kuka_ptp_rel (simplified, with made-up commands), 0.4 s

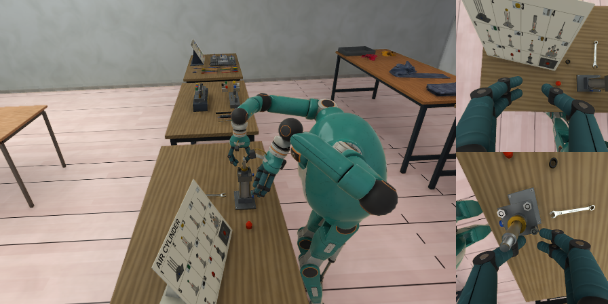R joints 105 23 -67 80 -84 98 -100, 432 68 207, 1 -1 -100, 100 0 1, 19, tips 0 -19 145, 12 20 147, -12 16 145. L joints 130 120 -89 127 -78 93 -47, 332 422 336, 42 8 -91, 16 -99 -2, 30, tips 0 24 146, 12 -23 147, -12 -23 147. Torso joints 482. Base. Camera 286 1203 940, 15 -85 -51, -99 -15 -3

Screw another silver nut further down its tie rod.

R: PTP_REL {A1 0.06, A2 2.04, A3 0.40, A4 7.17, A5 1.64, A6 -0.13, A7 18.00}
R: GRIP(21.0)
R: SET_middle({middle_x 0.0, middle_y 1.3, middle_z 0.7})
L: GRIP(30.0)
